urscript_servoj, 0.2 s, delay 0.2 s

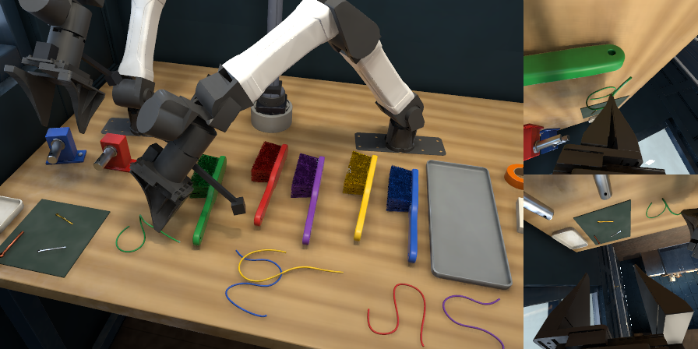R joints -10 -39 128 45 91 1, 301 -343 1022, 70 -13 -70, 20 98 1, 75. L joints 55 40 78 21 87 -46, 406 -158 891, 33 -57 -75, 89 -7 44, 0. Camera 930 80 1474, -76 -9 -65, -11 99 0
servoj([-0.1704, -0.6724, 2.2341, 0.7817, 1.5844, 0.0261]) # right
rq_move(0) # right
servoj([0.9615, 0.7001, 1.3547, 0.3685, 1.5142, -0.8002]) # left
rq_move(255) # left

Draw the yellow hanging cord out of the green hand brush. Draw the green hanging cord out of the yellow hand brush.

servoj([1.0121, 0.7361, 1.3153, 0.3842, 1.7023, -0.5994]) # left
